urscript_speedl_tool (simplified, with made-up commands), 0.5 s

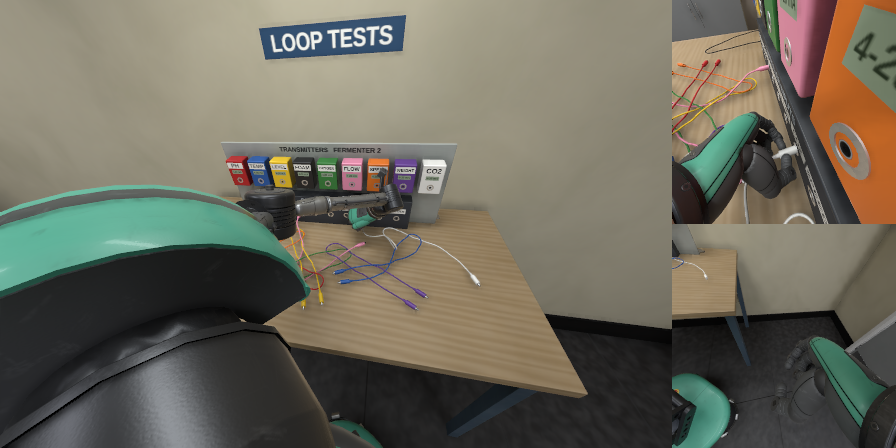R 513 381 -234, -42 89 16, 65 17 74, 12, tips 17 28 106, 18 66 108, 6 43 74, -10 40 66, -21 39 60. L 66 519 637, 19 86 48, 98 -14 -13, 1, tips 20 -34 106, 19 -57 108, 7 -45 63, -10 -43 56, -22 -42 51. Base. Head 52 37. Camera 559, -4 64 77, 100 6 0

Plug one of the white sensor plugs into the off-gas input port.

right: speedl(in_tool([0.000, 0.000, 0.000, 0.00, 0.00, 0.00]), a=5)
right: rq_move(223)
right: set_thumb([0.000, 0.000, 0.000])
right: set_index([0.000, 0.000, 0.000])
right: set_middle([0.000, 0.000, 0.000])
right: set_ring([0.000, 0.000, 0.000])
right: set_little([0.000, 0.000, 0.000])
left: speedl(in_tool([0.000, 0.000, 0.000, 0.00, 0.00, 0.00]), a=5)
left: rq_move(238)
left: set_thumb([0.001, 0.016, 0.003])
left: set_index([-0.002, -0.015, 0.004])
left: set_middle([0.000, 0.000, -0.002])
left: set_ring([0.000, 0.000, -0.002])
left: set_little([-0.001, 0.000, -0.002])
set_base([-0.001, 0.000, 0.001])
set_head([0.00, 0.00])
